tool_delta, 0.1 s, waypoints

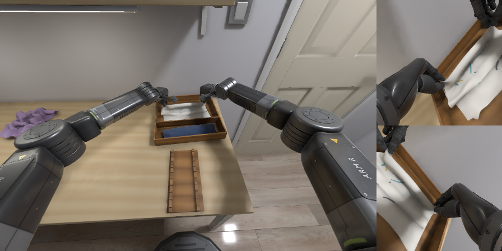R 92 443 625, -4 95 30, -46 -28 84, 0, tips 15 40 125, 21 53 126, 4 49 127, -12 47 122, -28 49 110. L -126 443 594, -3 95 30, -21 28 -94, 0, tips 14 -38 125, 23 -50 126, 3 -50 126, -12 -47 122, -28 -49 109. Base. Head -3 36. Camera 497, 1 72 69, 100 -1 0

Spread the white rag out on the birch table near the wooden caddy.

R503491500504501496500t501514496i499492497m500495497r500501499l500500500 L504509500495501505500t502487496i498509497m500502499r500500500l500500500 B500499500 E501504
